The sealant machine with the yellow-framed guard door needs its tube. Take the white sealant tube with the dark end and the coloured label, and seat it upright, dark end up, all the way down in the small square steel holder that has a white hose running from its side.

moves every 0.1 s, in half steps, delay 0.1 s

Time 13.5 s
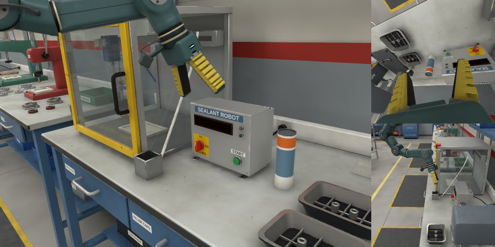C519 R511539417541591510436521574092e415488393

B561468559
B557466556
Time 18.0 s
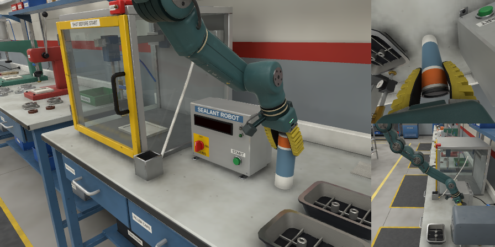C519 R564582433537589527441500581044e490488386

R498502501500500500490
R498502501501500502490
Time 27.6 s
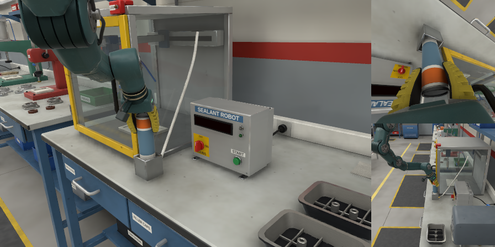C519 R465575458506589545400502509044e454496363

R500522500
R500514500
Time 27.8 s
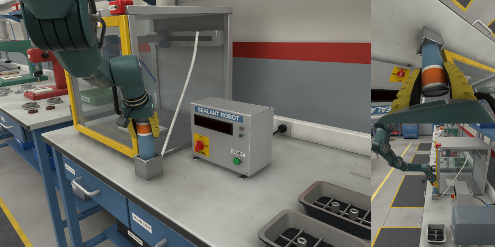C519 R465578458506589546400502509044e454496364

R500510500
R500508500
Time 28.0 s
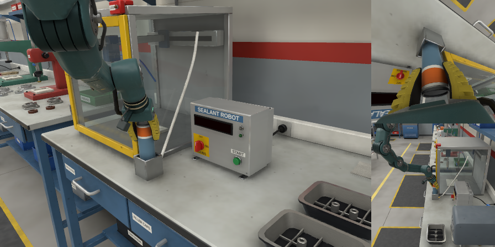C519 R465580458506589545400502509044e454497365

hold
hold
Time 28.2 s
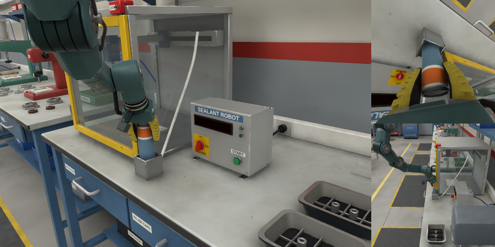C519 R465580459505589546400501509044e454497365

R500498500
hold
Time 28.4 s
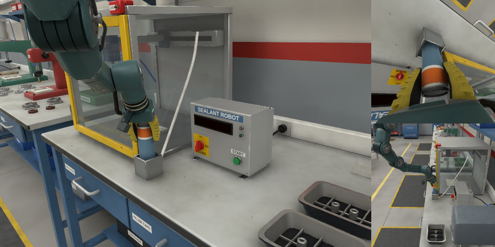C519 R465580459505589546400501509044e454497365

hold
hold
R500500500500500500520
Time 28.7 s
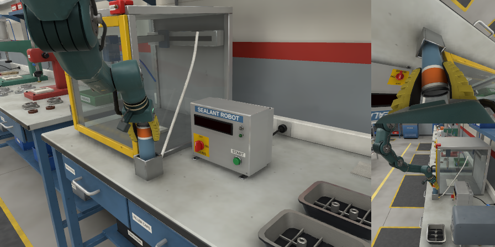C519 R465580459505589545400501509044e454497365

hold
hold
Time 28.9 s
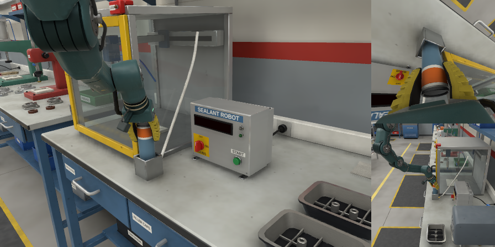C519 R465580459505589546400501509055e454497365

hold
R499500498500500500529
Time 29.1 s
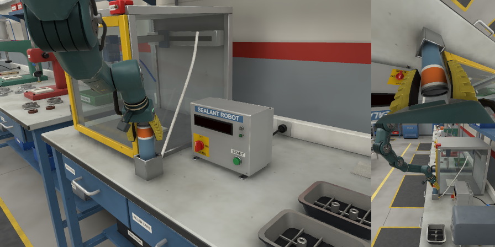C519 R465580459505589546400501509063e454497365

R499490492
R499478484
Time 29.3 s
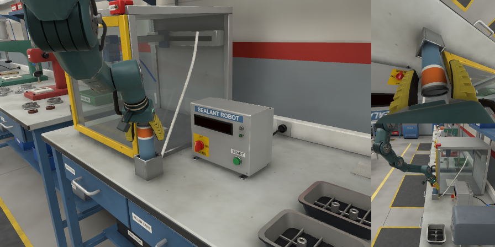C519 R465579458505589546400501509083e454497364

R498454469
R497430454
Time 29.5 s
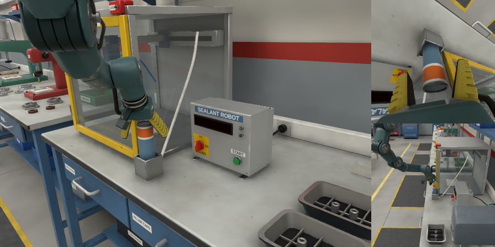C519 R465575455505589546400501509092e454496359

R499416441
R501412436
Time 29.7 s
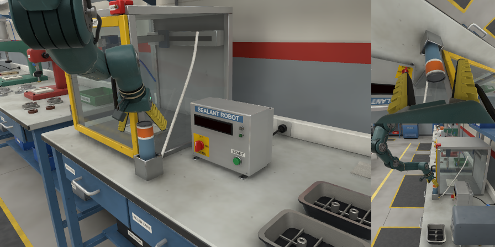C519 R465566449505589546400501509092e455494351

R505416433
R506424432
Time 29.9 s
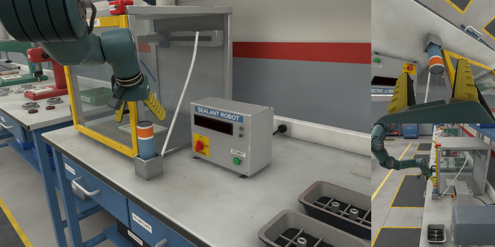C519 R465557442505589546400501509092e456491342

R506444443e508482438
R504462461
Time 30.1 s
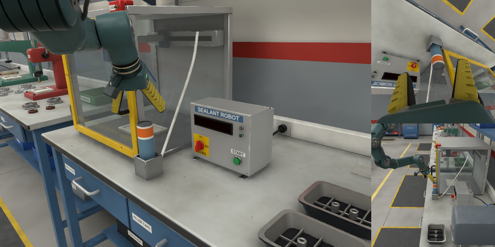C519 R466550435505589546400501509092e457488335

R501480478
hold
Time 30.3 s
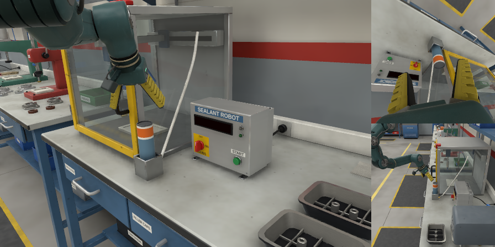C519 R466548433505589546400501509092e458488333

hold
hold
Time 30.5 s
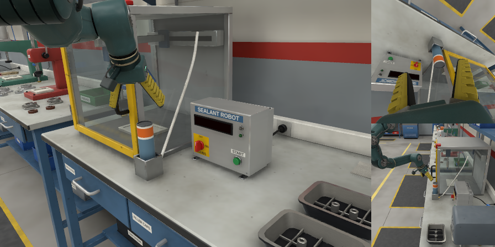C519 R466547432505589546400501509092e458487332

hold
hold
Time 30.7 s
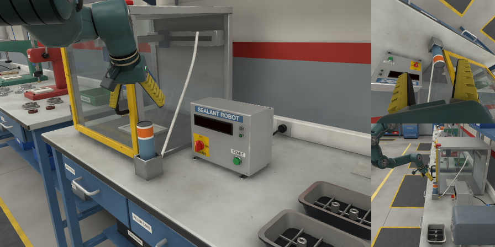C519 R466548432505589546400501509092e458487332

hold
hold
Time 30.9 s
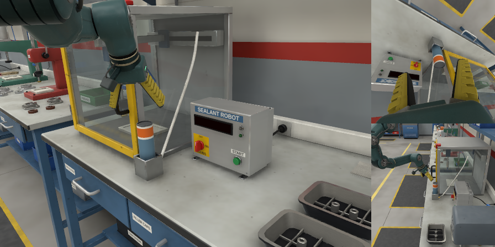C519 R466548432505589546400501509092e458487332

hold
hold
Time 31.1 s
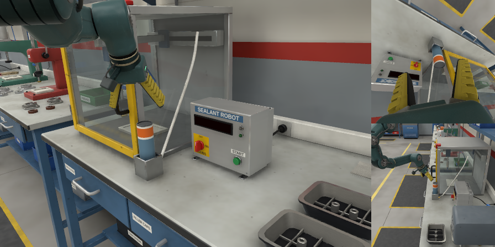C519 R466548432505589546400501509092e458487332

done
